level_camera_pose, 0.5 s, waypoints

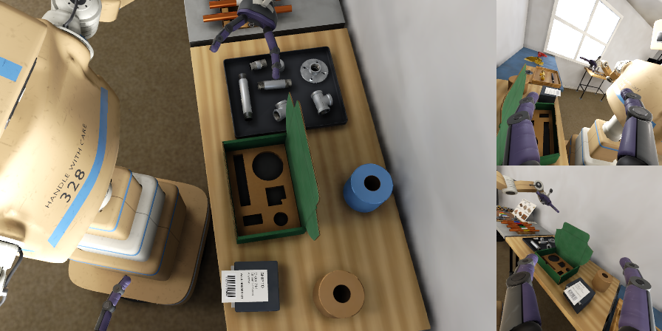R -177 832 18, 71 7 70, 69 -29 -66, 126, tips 0 -74 146, 0 74 147. L 5 793 524, -22 7 -97, -89 -43 17, 126, tips 0 75 146, 0 -74 147. Base. Camera 1181, 1 94 34, 100 -1 0
R456708254571507570569471434126t500500500i500500500 L501698381478507403411457517126t500500500i500500500 B500500500

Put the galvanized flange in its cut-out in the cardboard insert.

L501698381478507403411458517126 B555515457
